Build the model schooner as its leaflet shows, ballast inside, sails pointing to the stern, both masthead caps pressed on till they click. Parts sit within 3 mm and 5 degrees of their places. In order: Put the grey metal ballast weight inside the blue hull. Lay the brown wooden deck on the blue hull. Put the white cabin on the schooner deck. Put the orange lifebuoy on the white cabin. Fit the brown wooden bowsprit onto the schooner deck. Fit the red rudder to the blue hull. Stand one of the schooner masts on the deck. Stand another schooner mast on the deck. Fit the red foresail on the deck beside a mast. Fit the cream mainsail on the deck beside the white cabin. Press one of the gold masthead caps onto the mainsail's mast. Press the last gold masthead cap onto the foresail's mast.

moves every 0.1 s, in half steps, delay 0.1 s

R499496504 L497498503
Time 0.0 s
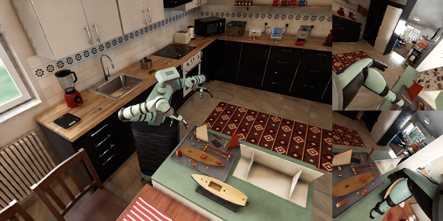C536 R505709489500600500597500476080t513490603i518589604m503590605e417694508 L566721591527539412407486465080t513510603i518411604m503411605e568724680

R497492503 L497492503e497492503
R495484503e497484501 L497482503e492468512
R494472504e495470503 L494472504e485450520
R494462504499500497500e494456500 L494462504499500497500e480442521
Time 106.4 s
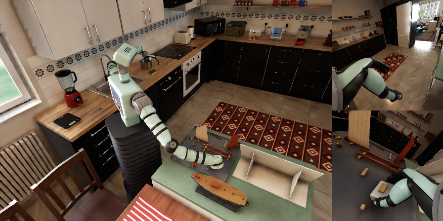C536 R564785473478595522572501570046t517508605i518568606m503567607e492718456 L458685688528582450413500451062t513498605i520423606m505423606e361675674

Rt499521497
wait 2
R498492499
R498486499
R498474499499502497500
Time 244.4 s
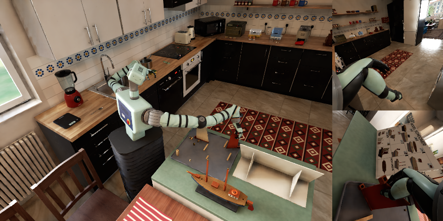C536 R611765516483599496528500404000t514534604i517546605m505542602e542721511 L447719689533582453418500443062t513498605i520423606m505423606e352711666

Rt499515494i499496500
Rt499515493i501495499
Rt498515493i501493498
Ri501492497
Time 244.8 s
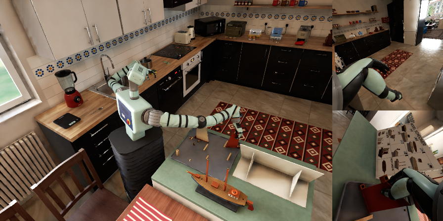C536 R611765516483599496528500404000t514536604i517547606m504542603e542721511 L447719689533582453418500443062t513498605i520423606m505423606e352711666

Rt498514494
Ri500492497
hold
hold
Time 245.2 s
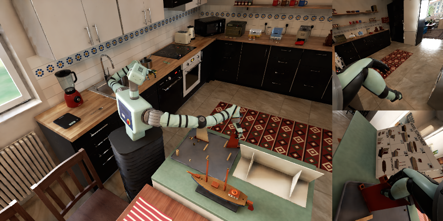C536 R611765516483599496528500404000t514535604i518547606m504542603e542721511 L447719689533582453418500443062t513498605i520423606m505423606e352711666

hold
hold
R497492497
R497486497
R498474499
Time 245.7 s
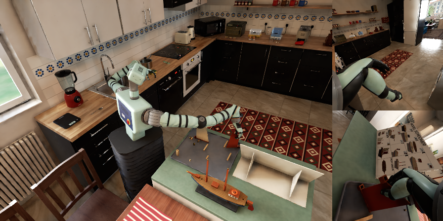C536 R611764516483599496528500404000t514535604i518547606m504542603e542720511 L447719689533582453418500443062t513498605i520423606m505423606e352711666

R497464497
R494462492503494499500
R491464484503486499500
R487472477504480499500
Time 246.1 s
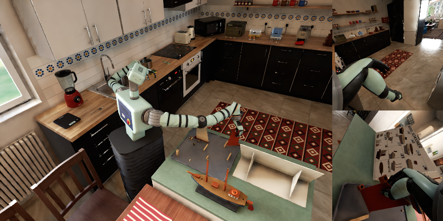C536 R611757515484599496532501405000t514535604i518547606m504542603e542719505 L447719690533582453418500443062t513498605i520423606m505423606e352711666

R484482471504474499500
R478488465504470501500e485504421
R473486461504468501500
R465480459504468501500
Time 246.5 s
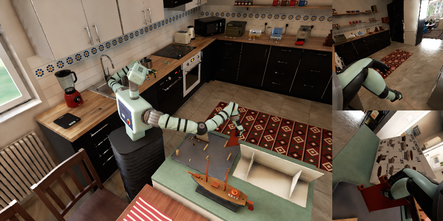C536 R607754509486599495551503414000t514535604i518547606m504542603e539721487 L447719689533582453418500443062t513498605i520423606m505423606e352711666

R458474456504466501500
R450470454503466503500
R447468452501466503500
R445468450501466503500
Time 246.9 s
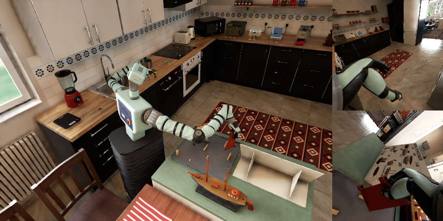C536 R597749499487599493571504430000t514535604i518547606m504542603e530716466 L447719689533582453418500443062t513498605i520423606m505423606e352711666

R444470447501466503500e441460419
R445472445502466501500e432460422
R444474447502466501500e427480429
R444474447500464500500e430520440
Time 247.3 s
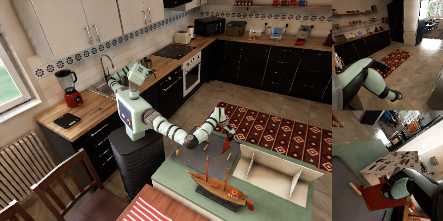C536 R586743488490599490587504451000t514535604i518547606m504542603e515709449 L447719689533582453418500443062t513498605i520423606m505423606e352711666

R446476442498466499500e434558452
R449478438498468499500e436572464
R451478439498468499500e441572476
R453480440498470499500
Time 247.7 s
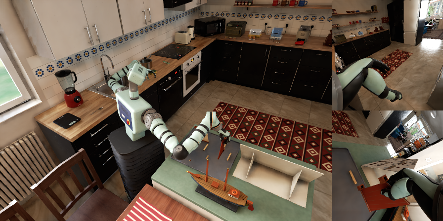C536 R574738476495599488597502476000t514535604i518547606m504542603e500724441 L447719689533582453418500443062t513498605i520423606m505423606e352711666

R456482443496474499500
R464482452496476501500
R472484459497480501500
R481486464497484501500
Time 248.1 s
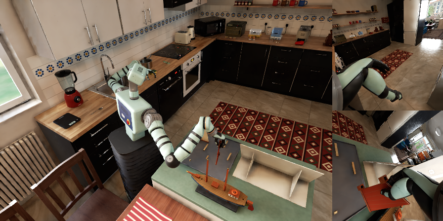C536 R565734465499599485600501497000t514535604i518547606m504542603e491732439 L446719689533582453418500443062t513498605i520423606m505423606e352711666

R487488470497488501500
R493492478497492501500
R496494486499494502500
hold
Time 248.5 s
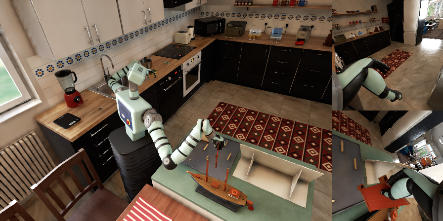C536 R563732460499599484600502505000t514535604i518547606m504542603e489734439 L447719689533582453418500443062t513498605i520423606m505423606e352711666

hold
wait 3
R500498500
hold
hold
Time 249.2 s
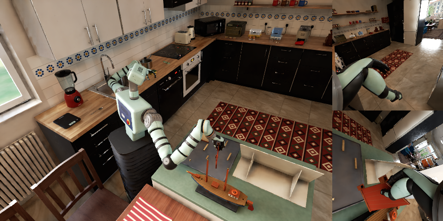C536 R563732459499599484600502506000t514535604i518547606m504542603e490734439 L447719689533582453418500443062t513498605i520423606m505423606e352711666

hold
R498494499 L498494499
R498484499e487470487 L496484499e498488499
R499472497501500498500e478442478 L496472499e497474497
R497462497e478430478 L496462499e497460497
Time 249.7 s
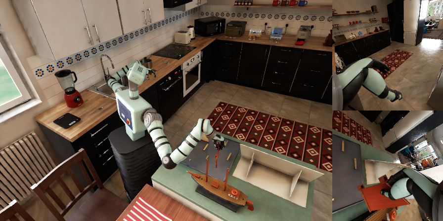C536 R564729459499599484600502506000t514535604i518547606m504542603e487727436 L447716689533582453418500443062t513498605i520423606m505423606e352708666

R494454498e483426482 L497454497e498456499
R496446499e486424485 L496448499e497448497
R500450500e489430488 L498450499e497446497
R500454500e491434490 L500454500e497448497
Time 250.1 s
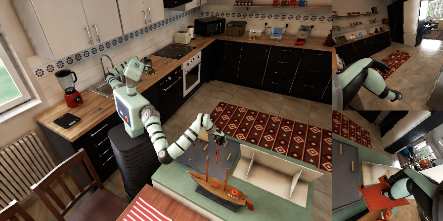C536 R563720459500599484600501506000t514535604i518547606m504542603e485715433 L446707689533582453418500443062t513498605i520423606m505423606e351700665

R500456500e492440491 L500458500e494450498
R500460500e494448494 L500462500e497456497
R500460500e496448494 L500460500e498458499
R500460500e496450494 L499460502e498458499
